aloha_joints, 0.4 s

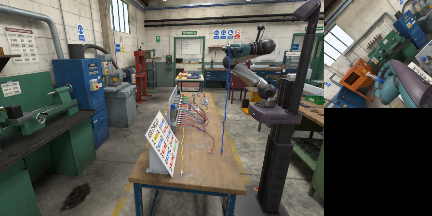R joints 4 52 118 99 47 -99 -19, 439 379 710, 64 76 -13, 77 -64 0, 2, tips 18 34 106, 19 57 107, 7 45 62, -10 44 56, -22 42 51. Torso joints 880. Base. Camera 632 1363 709, 14 -94 -31, -99 -15 -2
[0.078, 0.908, 2.057, 1.731, 0.828, -1.733, -0.338, 0.02, 0.018, 0.034, 0.106, 0.019, 0.057, 0.107, 0.007, 0.045, 0.062, -0.010, 0.044, 0.056, -0.022, 0.042, 0.051, 0.880, 0.000, 0.000, 0.000]

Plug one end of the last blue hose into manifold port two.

[0.078, 0.908, 2.057, 1.731, 0.829, -1.733, -0.339, 0.00, 0.020, 0.044, 0.101, 0.021, 0.048, 0.101, 0.007, 0.045, 0.062, -0.010, 0.044, 0.056, -0.022, 0.042, 0.050, 0.880, 0.000, -0.001, 0.000]
